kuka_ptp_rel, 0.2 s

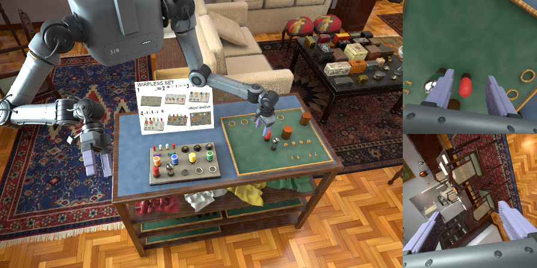R joints 12 52 -25 135 -8 -79 -5, 525 -291 1295, 85 -22 -47, -37 38 -85, 94. L joints 9 6 38 80 -12 -91 60, 407 512 946, 0 0 -100, -100 6 0, 54. Torso joints 666. Base. Camera 1104 -262 2030, -57 33 -75, 50 87 0

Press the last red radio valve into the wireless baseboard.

R: PTP_REL {A1 -0.18, A2 -0.10, A3 0.27, A4 0.00, A5 -0.05, A6 0.05, A7 -0.16}
L: PTP_REL {A1 2.97, A2 4.22, A3 3.31, A4 -7.28, A5 -9.42, A6 2.24, A7 4.50}
